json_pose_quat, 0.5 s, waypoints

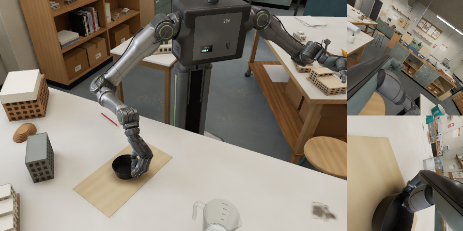R 538 -543 28, 31 -46 -83, 70 70 -12, 1, tips 19 46 148, 26 65 150, 5 63 150, -15 60 144, -33 62 130. L 577 508 326, 93 -10 -35, -12 -99 -3, 114, tips 18 13 147, 25 -124 148, 5 -124 149, -15 -125 145, -33 -123 122. Camera 1328 -677 941, -74 28 -61, 34 94 2
{"right": {"position": [0.538, -0.543, 0.028], "rotation": [0.240, 0.351, 0.890, -0.164], "gripper": 0.001, "thumb": [0.019, 0.046, 0.148], "index": [0.026, 0.065, 0.150], "middle": [0.005, 0.063, 0.150], "ring": [-0.015, 0.060, 0.144], "little": [-0.033, 0.062, 0.130]}, "left": {"position": [0.577, 0.508, 0.326], "rotation": [0.022, 0.818, -0.059, 0.571], "gripper": 0.114, "thumb": [0.018, 0.013, 0.147], "index": [0.025, -0.124, 0.148], "middle": [0.005, -0.124, 0.149], "ring": [-0.015, -0.125, 0.145], "little": [-0.033, -0.123, 0.122]}}

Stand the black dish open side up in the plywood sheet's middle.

{"right": {"position": [0.537, -0.540, 0.038], "rotation": [0.241, 0.352, 0.890, -0.164], "gripper": 0.021, "thumb": [0.018, 0.034, 0.148], "index": [0.025, 0.076, 0.149], "middle": [0.005, 0.075, 0.149], "ring": [-0.015, 0.075, 0.145], "little": [-0.033, 0.073, 0.130]}, "left": {"rotation": [0.022, 0.818, -0.059, 0.572]}}
